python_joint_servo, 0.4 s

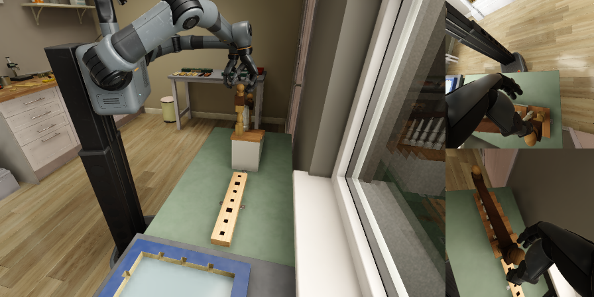R joints 120 33 -102 87 115 -70 55, 551 52 436, -44 -17 -88, 86 19 -47, 62, tips 17 7 124, 27 86 125, 6 86 125, -13 40 66. L joints 59 82 -54 92 103 -94 -137, 568 422 363, 47 9 -88, 82 33 47, 63, tips 17 -7 123, 27 -86 124, 6 -87 124, -13 -40 67. Torso joints 755. Base. Camera 391 -958 703, 6 86 -50, 100 -8 -2
right.servo_j([2.087, 0.582, -1.782, 1.523, 2.013, -1.227, 0.966])
right.gripper.move(0.062)
right.move_thumb(0.017, 0.007, 0.124)
right.move_index(0.027, 0.086, 0.125)
right.move_middle(0.006, 0.086, 0.125)
right.move_ring(-0.013, 0.040, 0.066)
left.servo_j([1.036, 1.436, -0.945, 1.611, 1.804, -1.649, -2.387])
left.gripper.move(0.063)
left.move_thumb(0.017, -0.007, 0.123)
left.move_index(0.027, -0.086, 0.124)
left.move_middle(0.006, -0.087, 0.124)
left.move_ring(-0.013, -0.040, 0.067)
torso.move(0.755)
base.move(0.000, 0.000, 0.000)

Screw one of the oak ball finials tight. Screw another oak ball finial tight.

right.servo_j([2.150, 0.602, -1.745, 1.486, 2.068, -1.305, 0.933])
right.gripper.move(0.063)
right.move_ring(-0.013, 0.041, 0.066)
left.servo_j([1.035, 1.436, -0.945, 1.611, 1.804, -1.648, -2.387])
left.move_ring(-0.013, -0.041, 0.067)
